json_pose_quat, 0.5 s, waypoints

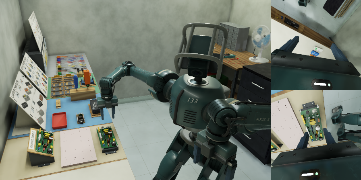R 333 -362 132, 2 3 -100, -95 30 -1, 50. L 350 366 316, 0 0 -100, 0 100 0, 110. Base. Camera 869 710 865, -51 -75 -43, -83 56 0
{"right": {"position": [0.333, -0.362, 0.132], "rotation": [0.017, -0.592, 0.806, 0.004], "gripper": 0.050}, "left": {"position": [0.350, 0.366, 0.316], "rotation": [0.000, -0.001, 1.000, 0.000], "gripper": 0.110}, "base": [0.000, 0.000, 0.000]}

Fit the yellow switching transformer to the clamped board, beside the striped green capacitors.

{"right": {"position": [0.324, -0.349, 0.137], "rotation": [0.002, -0.592, 0.806, -0.002], "gripper": 0.110}}
